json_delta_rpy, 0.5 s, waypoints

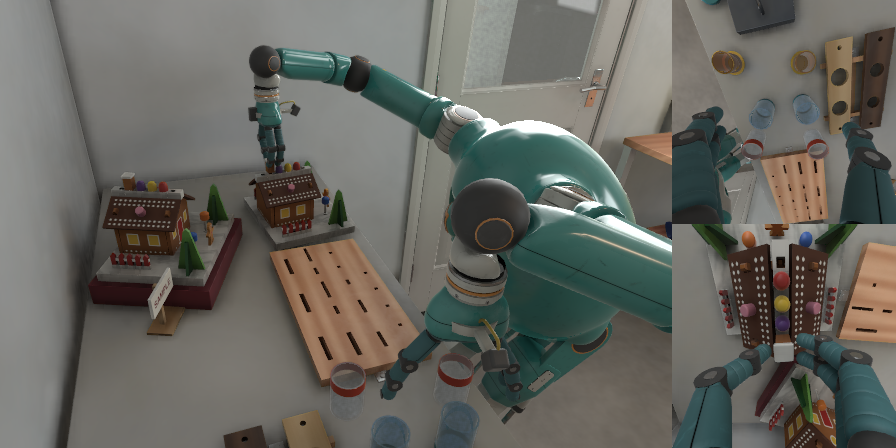R 560 -283 170, -1 6 -100, -32 94 6, 27, tips 0 -23 145, 12 21 146, -12 22 146. L 377 492 194, 1 0 -100, 100 -7 1, 126, tips 0 75 145, 12 -74 147, -12 -74 147. Base. Camera 589 865 652, -15 -85 -51, -99 16 3

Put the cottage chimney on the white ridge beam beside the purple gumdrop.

{"right": {"position": {"x": -1.6, "y": 4.9, "z": 21.6}, "grip": 0.23, "thumb": {"thumb_x": 0.0, "thumb_y": -1.5, "thumb_z": 0.0}, "index": {"index_x": 0.0, "index_y": 1.1, "index_z": 0.0}, "middle": {"middle_x": 0.0, "middle_y": 1.1, "middle_z": 0.0}}, "base": {"forward": 0.1, "left": 0.0, "turn_left": 0.0}}
